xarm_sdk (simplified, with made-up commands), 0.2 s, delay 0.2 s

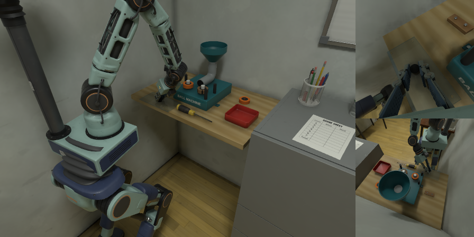R 421 8 829, 30 59 -75, 89 -46 0, 23. Base. Camera -446 -622 1425, 70 43 -57, 50 -86 -2
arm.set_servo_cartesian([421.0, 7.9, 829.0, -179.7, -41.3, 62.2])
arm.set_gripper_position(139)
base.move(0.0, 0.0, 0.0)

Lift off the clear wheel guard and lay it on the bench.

arm.set_servo_cartesian([421.0, 7.9, 828.1, -179.7, -41.1, 62.2])
arm.set_gripper_position(252)
